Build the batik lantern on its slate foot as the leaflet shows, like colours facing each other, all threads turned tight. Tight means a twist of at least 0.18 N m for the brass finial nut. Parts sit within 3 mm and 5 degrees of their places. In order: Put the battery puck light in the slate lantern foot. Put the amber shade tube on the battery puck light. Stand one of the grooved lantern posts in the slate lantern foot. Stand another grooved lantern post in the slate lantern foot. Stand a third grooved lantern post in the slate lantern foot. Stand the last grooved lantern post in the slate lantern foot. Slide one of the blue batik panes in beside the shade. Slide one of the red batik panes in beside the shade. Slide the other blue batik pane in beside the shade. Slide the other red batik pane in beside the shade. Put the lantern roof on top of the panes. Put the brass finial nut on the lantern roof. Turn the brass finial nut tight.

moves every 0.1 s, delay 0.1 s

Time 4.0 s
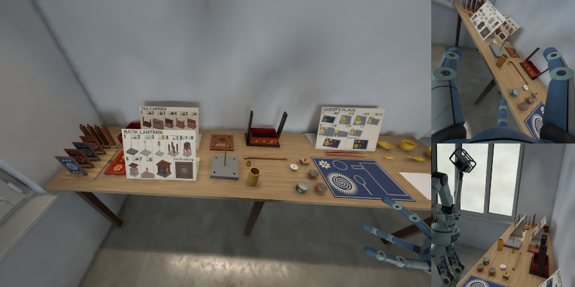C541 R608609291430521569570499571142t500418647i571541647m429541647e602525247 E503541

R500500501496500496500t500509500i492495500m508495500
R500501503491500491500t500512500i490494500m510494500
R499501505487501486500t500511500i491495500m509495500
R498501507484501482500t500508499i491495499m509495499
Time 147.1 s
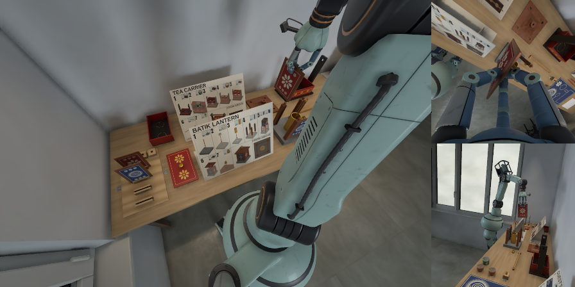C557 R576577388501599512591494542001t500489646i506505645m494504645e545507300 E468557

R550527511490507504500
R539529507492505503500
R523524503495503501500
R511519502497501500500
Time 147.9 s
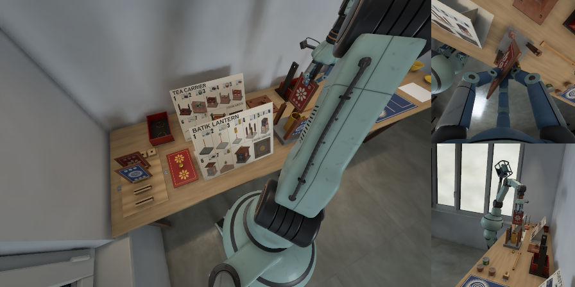C557 R594592391496600498594505535001t500489646i506505645m494505645e557518316 E468557

hold
R500501500
R500502500500500501500
R500502499
R501502499500501502500
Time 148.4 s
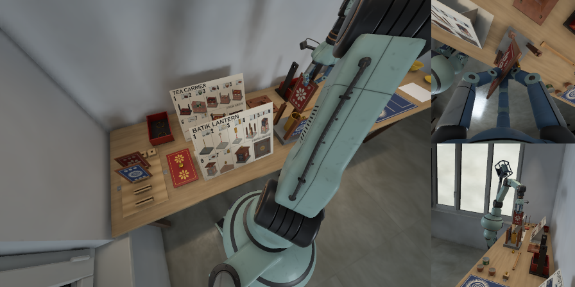C557 R594593391495600498594505535001t500489646i506505645m494505645e558518316 E468557

R501503499
R501503499499500502500
R500503498499500502500
R501504499
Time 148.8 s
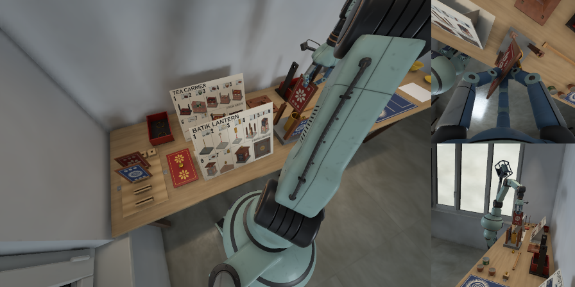C557 R594594390492600497594508534001t500489646i506505645m494505645e559518317 E468557

R501504499500500501500
R500505499
R500505500
R500505500
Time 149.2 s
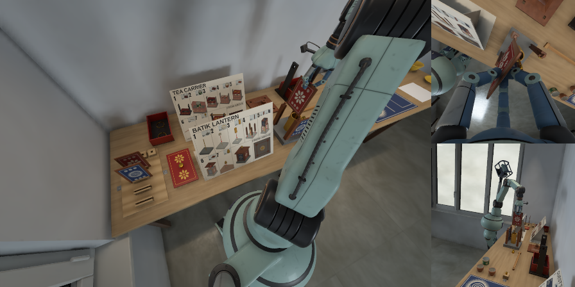C557 R594596390491600497594509534001t500489646i506505645m494505645e559519317 E468557

R500505500
R500505500
R500505500
R500505500
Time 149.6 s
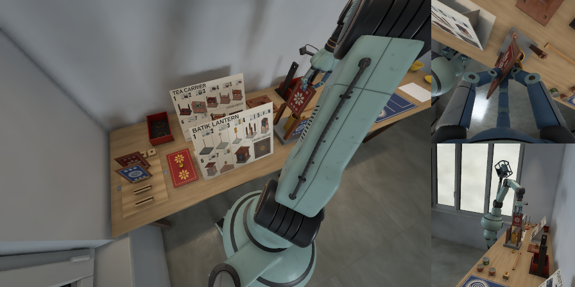C557 R594598390491600497594509534001t500489646i506505645m494505645e559519318 E468557

R500505500
R500505500
R500505500
R500505500
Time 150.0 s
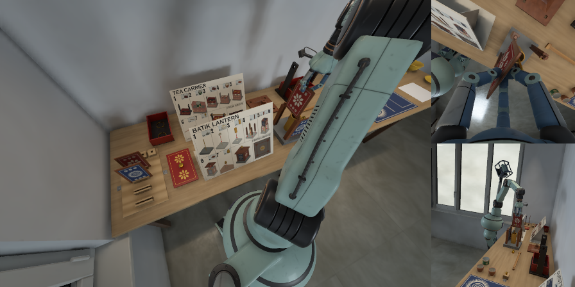C557 R594601390491600497594509534001t500489646i506505645m494505645e560519318 E468557

R500505500
hold
hold
hold
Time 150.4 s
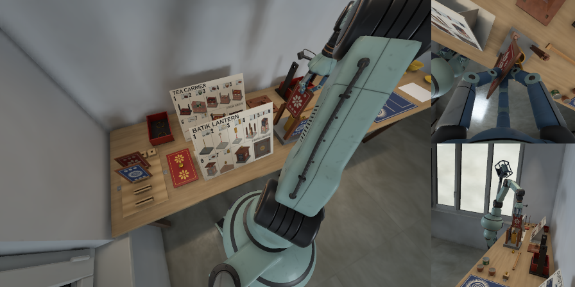C557 R594602390491600497594509534001t500489646i506505645m494505645e560520318 E468557

R500507500
R500515500
R500524500
R500530500
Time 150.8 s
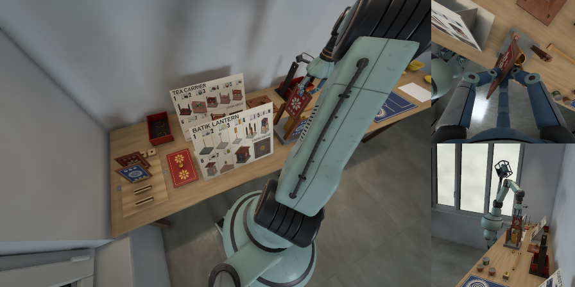C557 R595606390491600497594509534001t500489646i506505645m494505645e560520319 E468557

R499534499
R500533500
R500533500
R500534500
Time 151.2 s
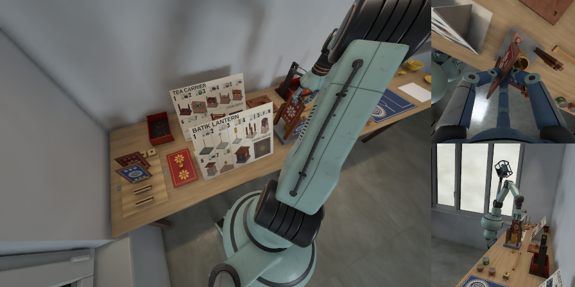C557 R595623390491600497594510534001t500489646i506505645m494505645e562524324 E468557

R500533500
R499534499
R500528500
R500522500
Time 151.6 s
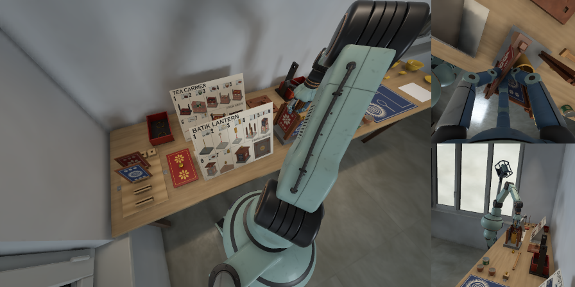C557 R594635390491600497594510534001t500489646i506505645m494505645e564528327 E468557

R500513500
R500506500
R500502500
hold
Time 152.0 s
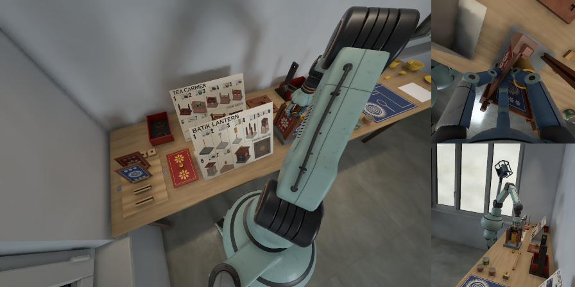C557 R594640390491600497594509534001t500489646i506505645m494505645e565530329 E468557

hold
Ri492494495m509494494
Rt500505497i497497498m504497497
Rt500496499i506503500m493502500
Rt500489500i513506502m487506501
Rt500489500i514507502m486507502
Rt500492501i509505502
